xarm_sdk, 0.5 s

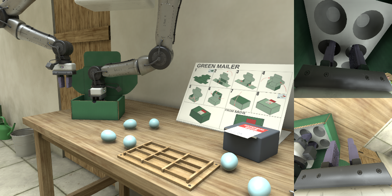R -5 -272 160, 0 0 -100, 14 -99 0, 24. L -62 -128 43, 0 0 -100, 99 14 0, 34. Base. Camera 938 347 291, -96 -22 -18, -22 97 0
right.set_servo_cartesian([-5.4, -271.8, 160.4, -179.9, -0.1, 7.9])
right.set_gripper_position(213)
left.set_servo_cartesian([-62.1, -127.8, 43.1, 179.9, 0.0, 97.9])
left.set_gripper_position(306)
base.move(0.0, 0.0, 0.0)

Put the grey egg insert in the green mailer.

right.set_servo_cartesian([-5.1, -271.9, 160.3, -179.9, -0.1, 7.9])
left.set_servo_cartesian([-62.7, -127.8, 43.9, 180.1, -0.1, 97.9])
left.set_gripper_position(415)
base.move(-0.1, -0.1, 0.0)
